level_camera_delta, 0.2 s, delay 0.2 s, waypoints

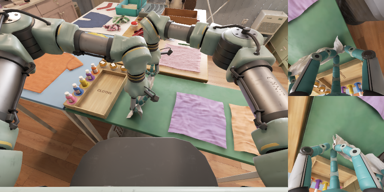R 32 436 490, 1 100 3, -30 3 -95, 13, tips 0 -26 147, 10 0 145, -5 -5 146. L -24 435 306, 0 100 0, -30 0 -96, 18, tips 0 34 147, 8 -3 146, -8 -3 146. Base. Head 0 52. Camera 554, 0 79 62, 100 0 0

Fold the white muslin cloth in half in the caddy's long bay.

R500455501501500499503t500500500i485498492m518497490 L500455499502500500485i496501498m504501498 B500499500
